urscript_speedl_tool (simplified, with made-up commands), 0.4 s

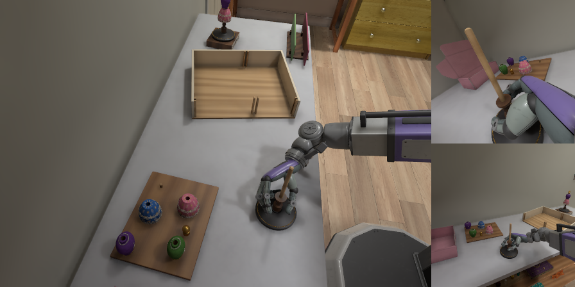R 185 682 388, 1 48 -88, -100 -4 -4, 36, tips 15 22 122, 23 73 123, 6 73 123, -9 31 79, -18 32 70. Camera 730, 3 75 67, 100 -4 0

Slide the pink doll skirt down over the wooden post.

speedl(in_tool([-0.026, 0.003, -0.109, 0.00, 0.00, 0.00]), a=5)
rq_move(152)
set_thumb([-0.001, -0.004, -0.001])
set_index([0.000, 0.003, 0.000])
set_middle([0.000, 0.002, 0.000])
set_ring([0.000, 0.000, 0.000])
set_little([0.000, 0.000, 0.000])
